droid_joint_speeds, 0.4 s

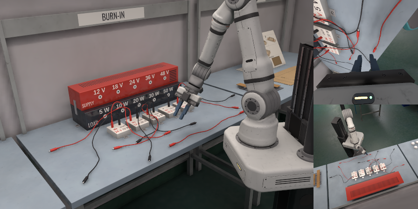R joints 55 12 144 69 32 8, 342 -217 121, 49 14 -86, -73 61 -32, 23. Torso joints 484. Base. Camera 547 1021 708, -8 -92 -39, -99 10 -4

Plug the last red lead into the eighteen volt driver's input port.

[0.21, 0.65, 0.01, 0.43, 0.49, 0.04, 0.79, 0.000, 0.000, 0.000, 0.000]
